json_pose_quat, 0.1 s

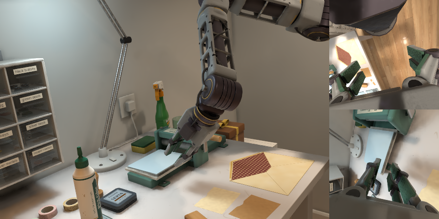R 568 -468 98, 1 -64 -77, 0 77 -64, 29. L 352 -1 321, 0 0 -100, 0 100 0, 112. Camera 1187 75 444, -71 -66 -26, -66 75 -11
{"right": {"position": [0.568, -0.468, 0.098], "rotation": [0.003, -0.001, 0.941, -0.339], "gripper": 0.029}, "left": {"position": [0.352, -0.001, 0.321], "rotation": [0.001, 0.000, -1.000, -0.001], "gripper": 0.112}}

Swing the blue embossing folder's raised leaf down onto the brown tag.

{"right": {"position": [0.578, -0.449, 0.134], "rotation": [0.003, -0.001, 0.959, -0.284], "gripper": 0.064}, "left": {"rotation": [0.001, 0.000, -1.000, 0.000]}}
